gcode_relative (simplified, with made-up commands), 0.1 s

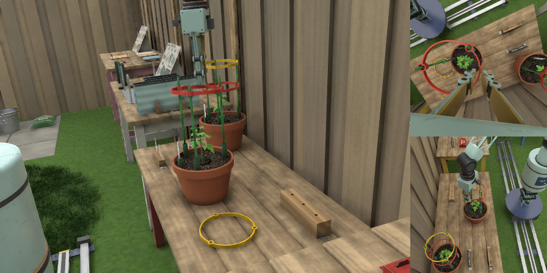R 419 -715 439, -2 0 -100, 86 -51 -2, 19. Base. Camera -845 -318 699, 90 -28 -35, -32 -94 -8

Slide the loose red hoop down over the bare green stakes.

G91 G1 X-3.9 Y1.3 Z8.9 A-0.1 B0.0 C-2.5 S18.5
